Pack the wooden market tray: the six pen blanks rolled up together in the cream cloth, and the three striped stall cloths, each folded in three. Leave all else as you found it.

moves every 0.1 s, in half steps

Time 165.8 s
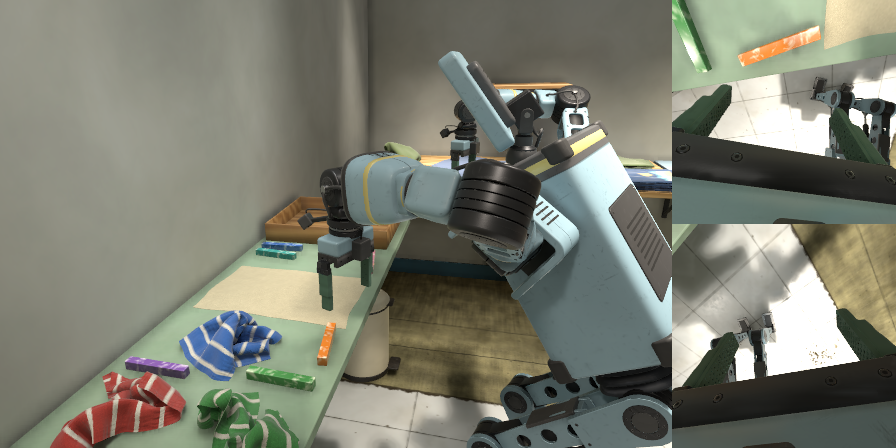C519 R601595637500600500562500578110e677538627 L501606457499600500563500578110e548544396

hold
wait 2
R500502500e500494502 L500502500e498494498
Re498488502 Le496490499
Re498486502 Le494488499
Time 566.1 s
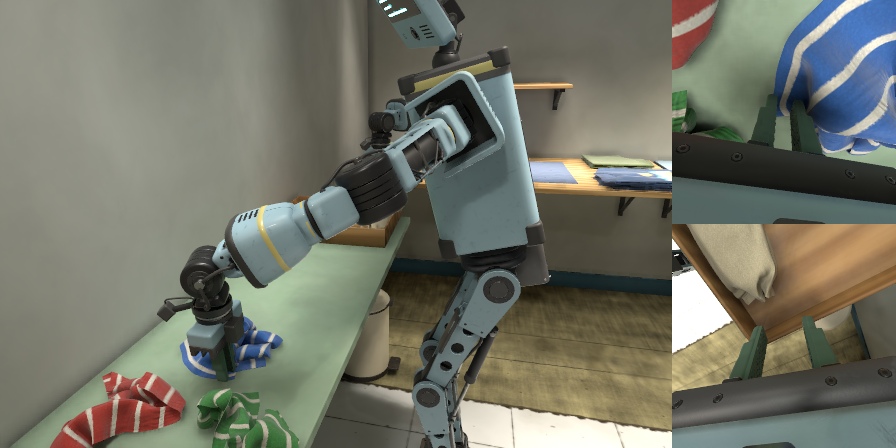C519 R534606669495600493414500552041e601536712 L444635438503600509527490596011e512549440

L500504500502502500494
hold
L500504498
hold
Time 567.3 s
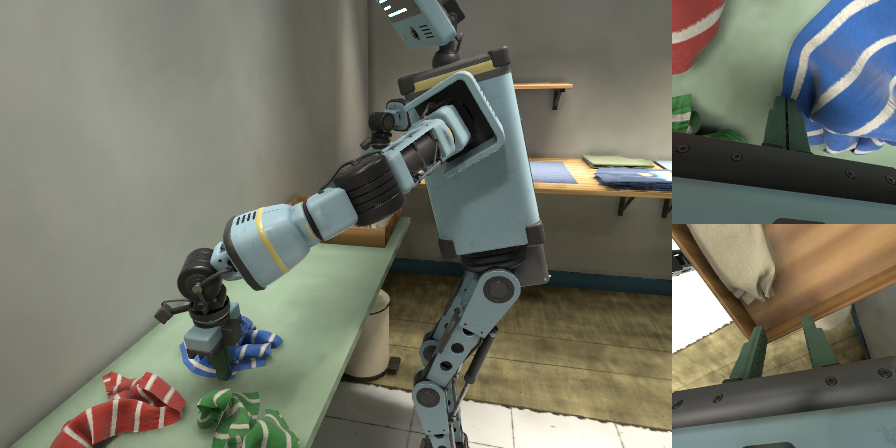C519 R534606669495600493414500552041e601536712 L443635436504599511528488595000e511550440

L492504483
L492504481498500500500
L492506479
L492506479
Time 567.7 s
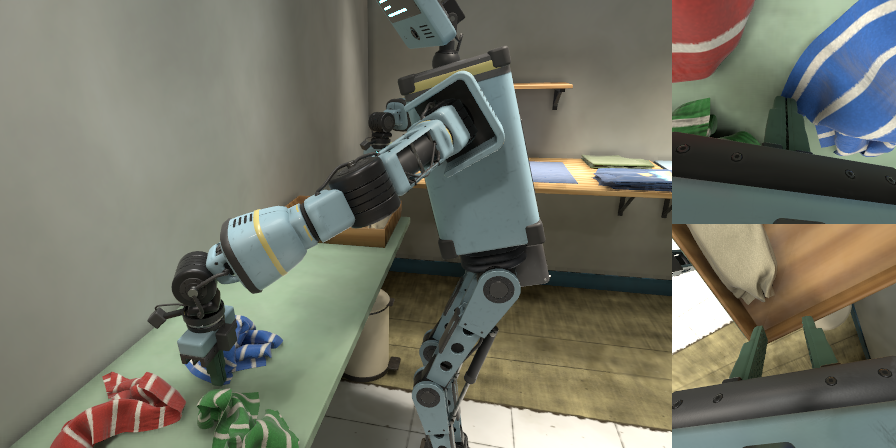C519 R534606669495600493414500552041e601536712 L441636432503599510528489595000e509551442

L492506479
L492506481
L493506485
L496506491498500500500
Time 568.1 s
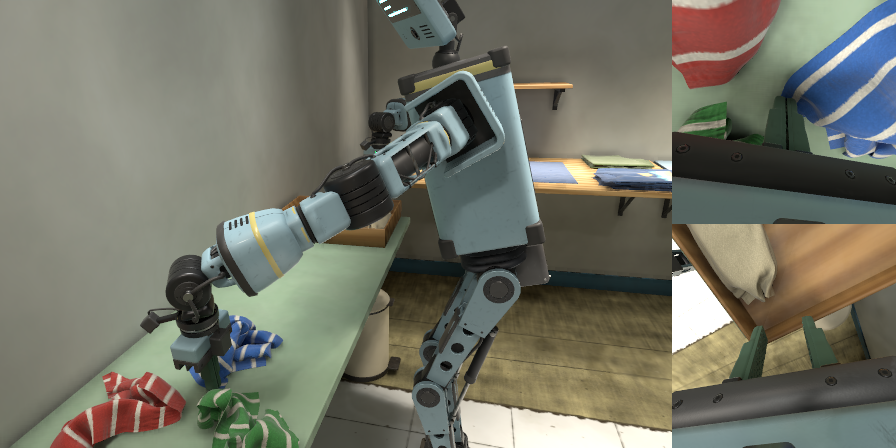C519 R534606669495600493414500552041e601536712 L440636429503599510528489595000e507553444

hold
hold
hold
L500500500496500501530
L502496502492498502500
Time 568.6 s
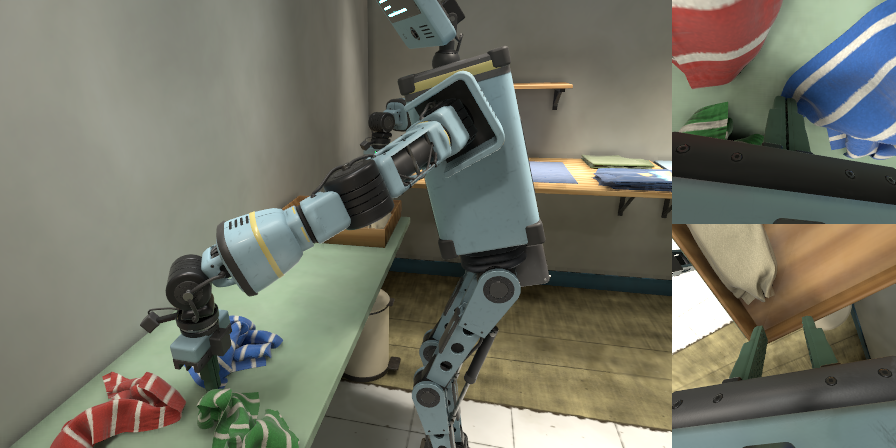C519 R534606669495600493414500552041e601536712 L440635429503600509528491595001e507552444

L503490503490498502500
L503486503490500502500
L503486505492500502500
L503490503493500504500
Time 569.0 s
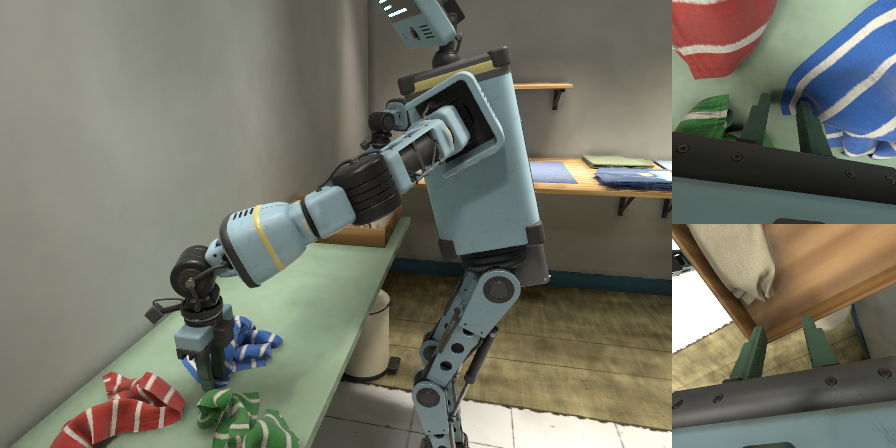C519 R534606669495600493414500552041e601536712 L441633430501600502528498596030e510549441

L500494502
hold
hold
hold
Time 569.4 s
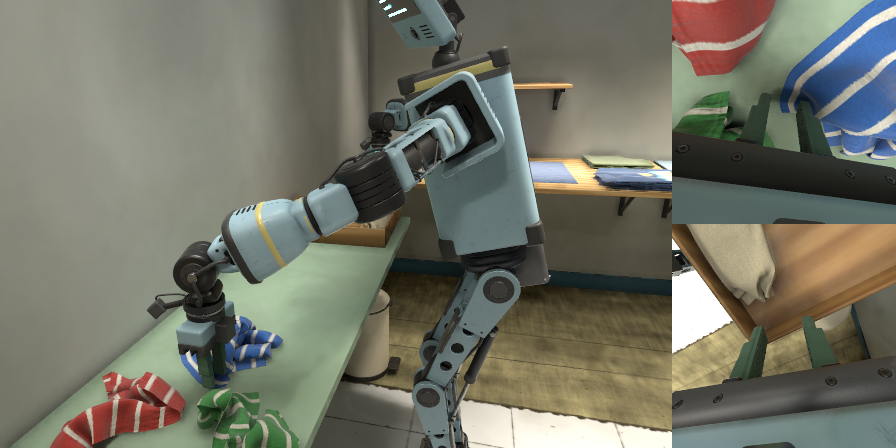C519 R534606669495600493414500552041e601536712 L441632430500600500528500596030e512548440

L506500507500500498494
L509498512502500498500
L509498514
L509498512502500500500
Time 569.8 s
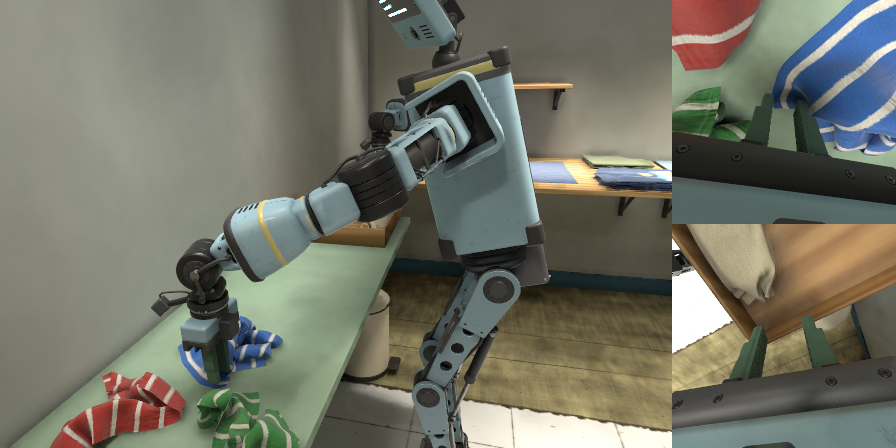C519 R534606669495600493414500552041e601536712 L442632433501600501528499596024e513548439

L506500507
hold
hold
hold
L500504500
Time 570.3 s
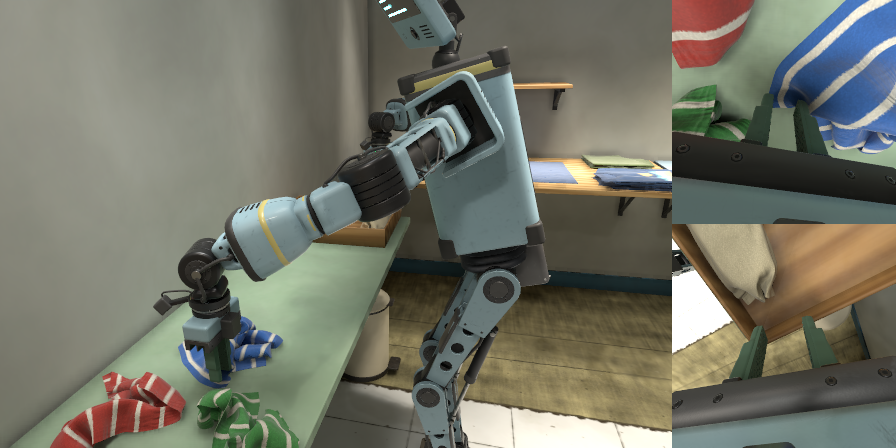C519 R534606669495600493414500552041e601536712 L443632433501600501528499596024e513547438

L500510500
L500516500
L500518500
L500518500
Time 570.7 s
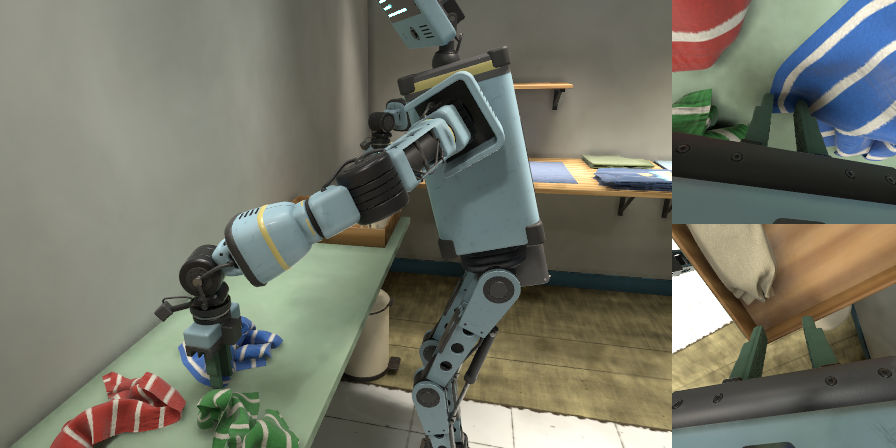C519 R534606669495600493414500552041e601536712 L443635433501600501528499596024e512549439

L500518502
L500514502
hold
hold
L500514502500500500490
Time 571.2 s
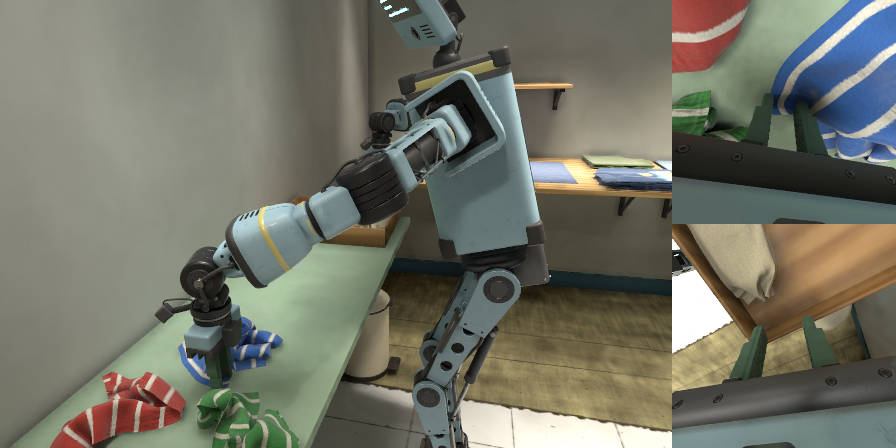C519 R534606669495600492414500552041e601536712 L443636433501600501528498596024e512549439

L500512502500500500490
L500508500500500498490
L502508498500500498492
L502506498498500500493
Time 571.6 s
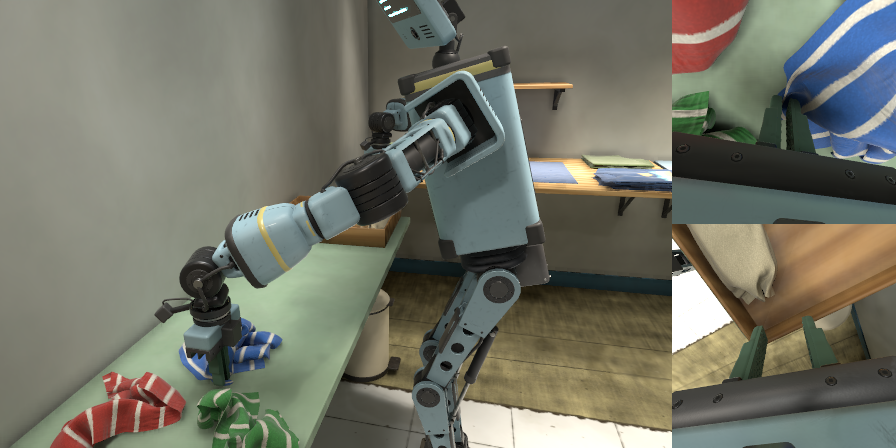C519 R534606669495600492414500552041e601536712 L442636433501600502528498596005e512549439

L502506498498500500500
L502506498500500498495
hold
hold
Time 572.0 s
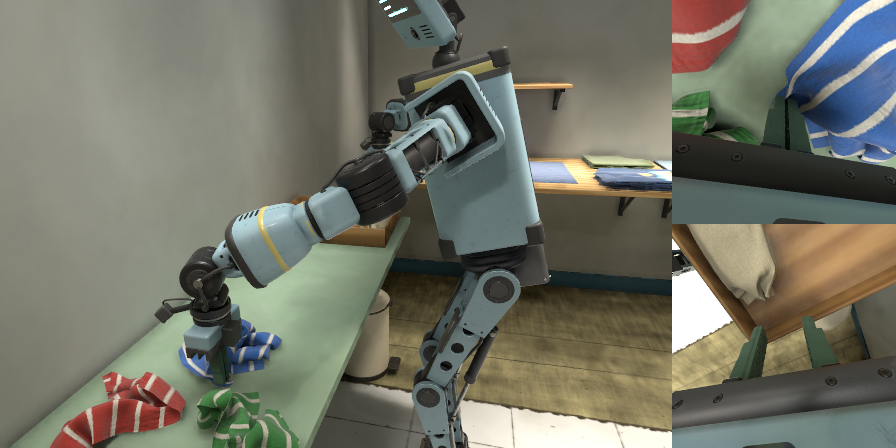C519 R534606669495600493414500552041e601536712 L443636433501600502528498596001e512549439

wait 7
L502508500
hold
hold
L502506498
hold
hold
L501490504498500500500
L502470510
L501446514
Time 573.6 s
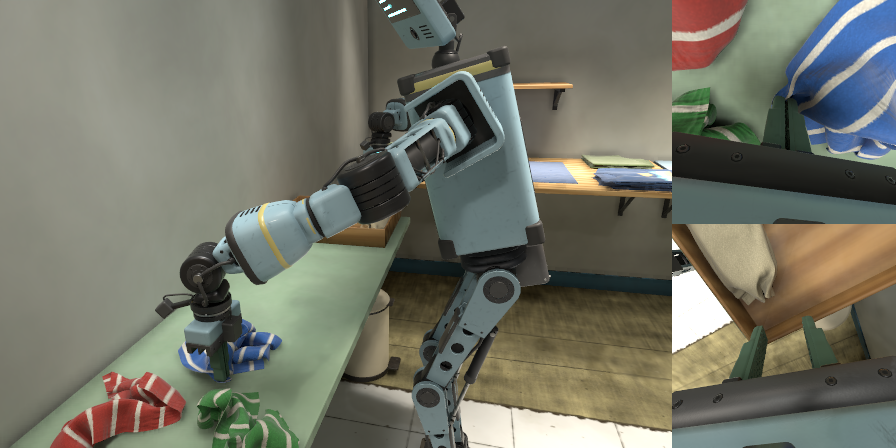C519 R534606669495600493414500552041e601536712 L443633434501600501528499596001e513548438

L501432516498500500500
L502428520
L502428520
L502430520498500500500
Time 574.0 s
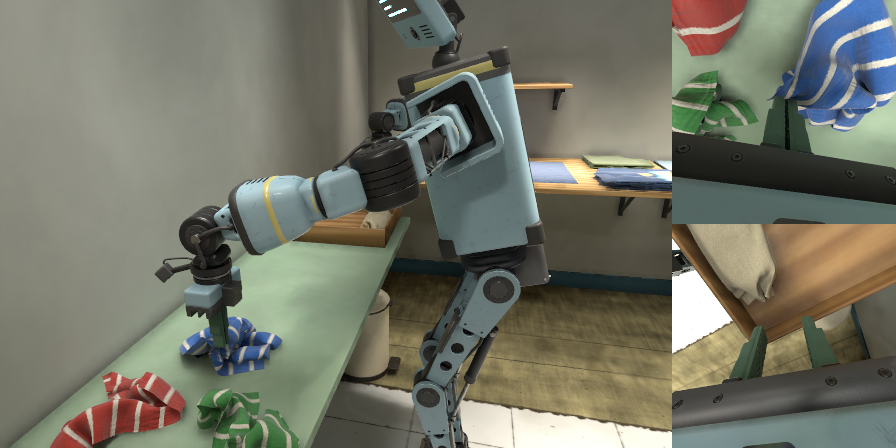C519 R534606669495600493414500552041e601536712 L443617438500600500528500596001e518542435

L501430524498500502500
L504432530501500504500
L506436536503500505500
L504436538503500505500
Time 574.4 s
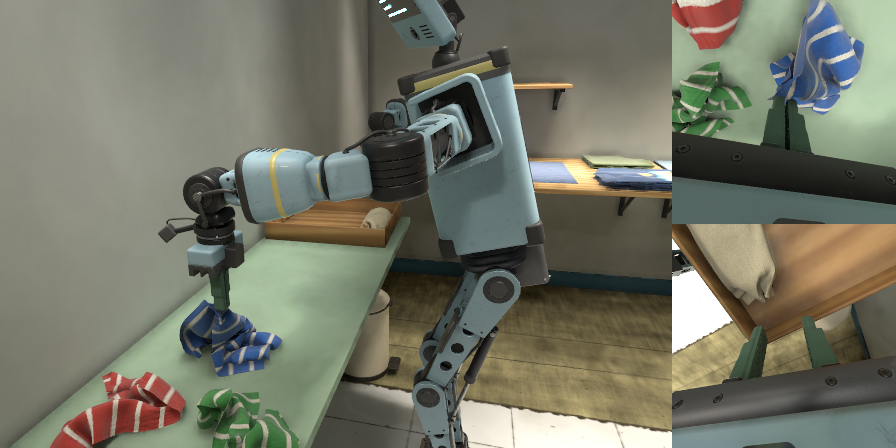C519 R534606669495600493414500552041e601536712 L444602445497600500528501596001e521538433

L506436538503502505500
L506436538502500508500
L504436538502500508500
L504436538503500505500
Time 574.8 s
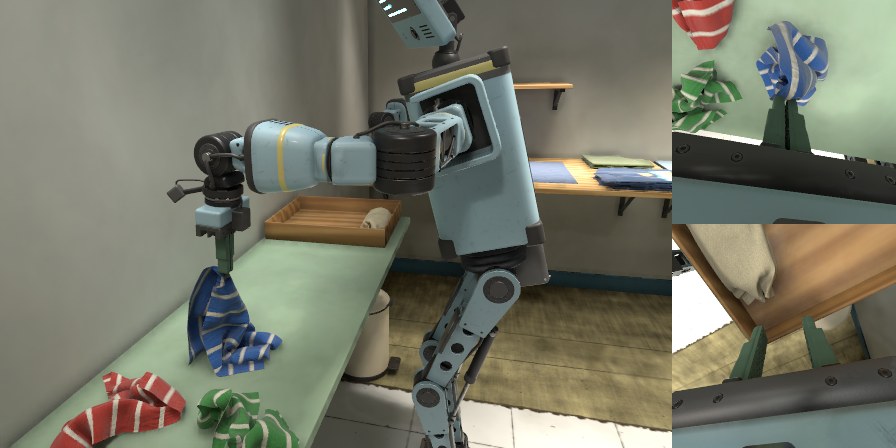C519 R534606669495600493414500552041e601536712 L445587453491600501528501596001e524536431

L504436538504500507500
L504436538502500508500
L506438540502500508500
L507440541504500507500
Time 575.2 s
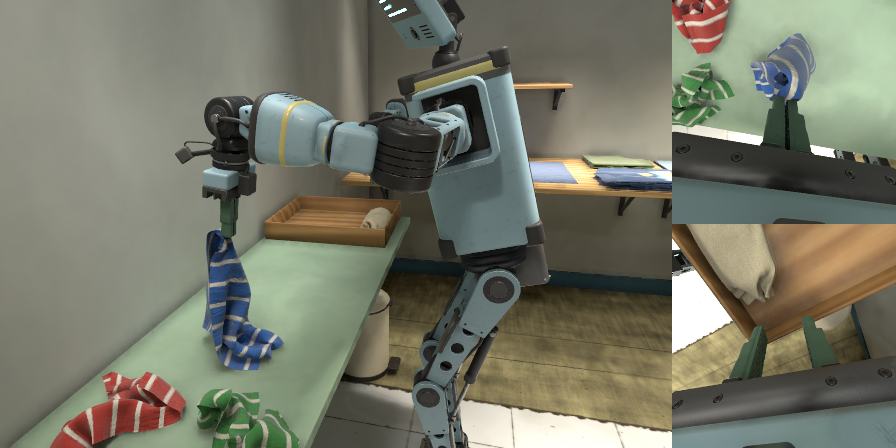C519 R534606669495600493414500552041e601536712 L446573462485599503528501596001e524534431

L508444545504500507500
L509452553502502508500
L511458559502502510500
L513460563504500511500
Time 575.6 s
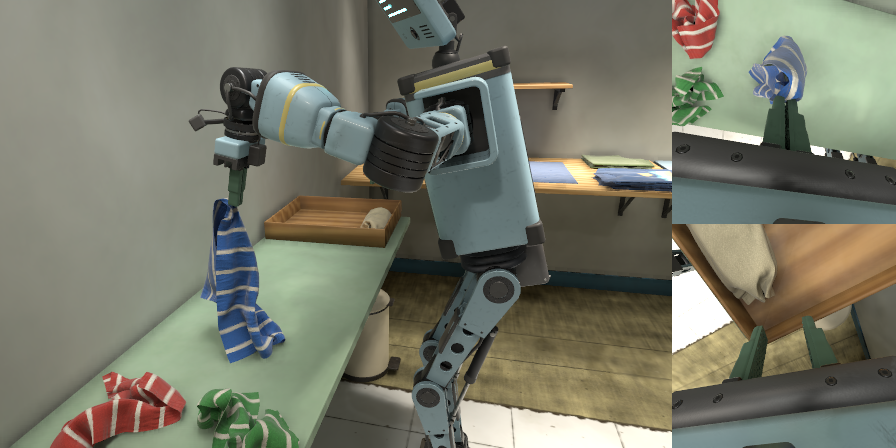C519 R534606669495600493414500552041e601536712 L448562473478598505528501596001e522534432

L513460563504500511500
L513460563504500511500e483492508
L513460563504500511500e480490510
L513460563504500511500e476492513
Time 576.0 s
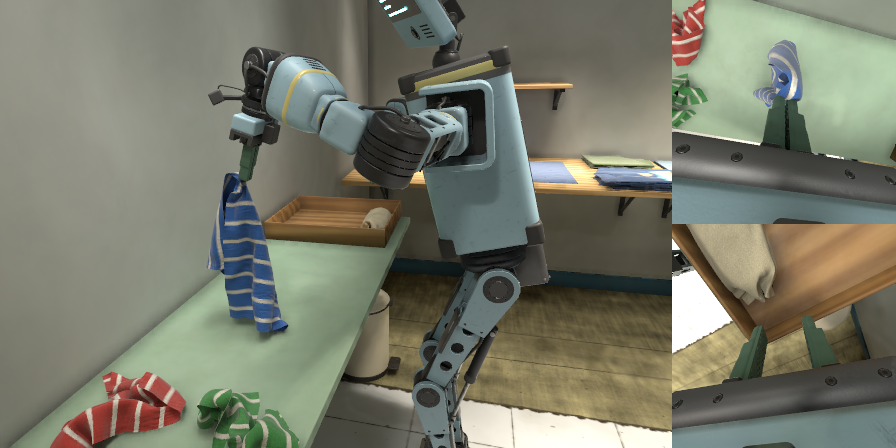C519 R534606669495600493414500552041e601535712 L451552487469595508528501596001e519532434

L513462563504500509500
L513458563502500510500
L513460563502500512500
L513460563504502511500
